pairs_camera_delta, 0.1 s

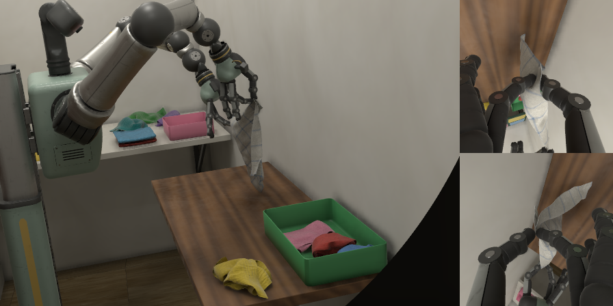R 59 -161 1819, 53 72 44, -65 68 -33, 0, tips 0 -11 144, 23 78 145, 0 7 146, -23 77 145. L 7 -104 2017, 53 84 -9, 84 -51 17, 0, tips 0 8 145, 23 -78 145, 0 -7 149, -23 -88 141. Base. Camera 686, -9 -96 -27

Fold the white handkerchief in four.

R: position x=+4 y=+11 z=+2 rotation rx=+2.0 ry=+4.0 rz=+3.5 thumb thumb_x=+0 thumb_y=+6 thumb_z=-3 index index_x=+0 index_y=+0 index_z=+0 middle middle_x=+0 middle_y=-12 middle_z=-5 ring ring_x=+0 ring_y=+0 ring_z=+0 | L: position x=-3 y=-22 z=+7 rotation rx=+6.5 ry=-3.5 rz=-1.2 thumb thumb_x=+0 thumb_y=-10 thumb_z=-5 index index_x=+0 index_y=-1 index_z=+0 middle middle_x=+0 middle_y=+18 middle_z=-9 ring ring_x=+0 ring_y=-1 ring_z=+0 | base forward=+0 left=+0 turn_left=+0.0
